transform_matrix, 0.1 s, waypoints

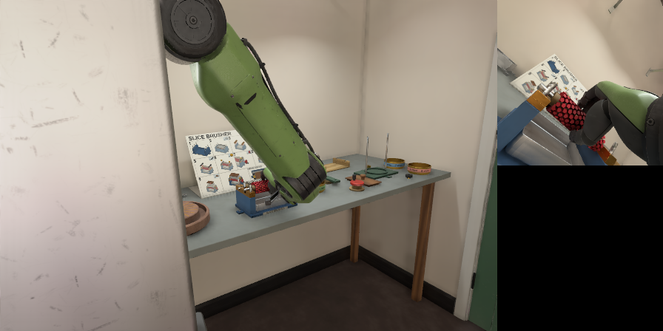R 562 -500 99, 76 -16 -62, 64 8 76, 37, tips 15 19 124, 24 71 126, 7 71 126, -10 44 56. Base. Camera -381 -97 438, 92 -32 -25, -34 -94 -5
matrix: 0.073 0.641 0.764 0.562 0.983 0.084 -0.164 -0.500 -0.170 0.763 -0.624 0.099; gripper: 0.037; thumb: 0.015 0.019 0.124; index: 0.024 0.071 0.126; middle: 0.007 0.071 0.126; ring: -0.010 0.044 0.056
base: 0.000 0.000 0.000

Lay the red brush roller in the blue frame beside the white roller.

matrix: 0.078 0.625 0.777 0.562 0.982 0.084 -0.167 -0.500 -0.170 0.776 -0.607 0.092; gripper: 0.023; thumb: 0.016 0.040 0.119; index: 0.023 0.060 0.123; middle: 0.006 0.060 0.122; ring: -0.010 0.043 0.056
base: -0.001 0.000 0.000
